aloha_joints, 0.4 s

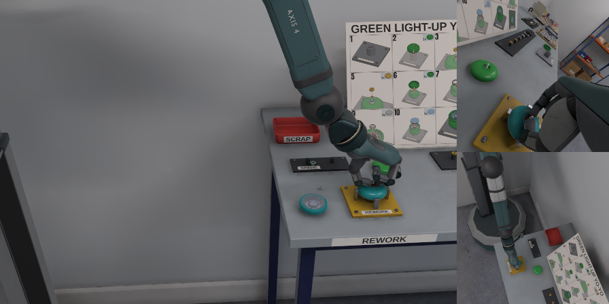R joints 9 98 60 -18 5, 676 -79 39, 6 5 -100, 97 -23 5, 1, tips 18 33 107, 19 55 109, 7 44 64. Torso joints 938. Camera 263 -808 627, 14 83 -53, 98 -17 -2
[0.156, 1.713, 1.052, -0.320, 0.091, 0.01, 0.018, 0.033, 0.107, 0.019, 0.055, 0.109, 0.007, 0.044, 0.064, 0.938]

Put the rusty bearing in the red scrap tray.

[0.146, 1.697, 1.066, -0.324, -0.078, 0.00, 0.018, 0.039, 0.103, 0.020, 0.045, 0.103, 0.007, 0.045, 0.062, 0.938]
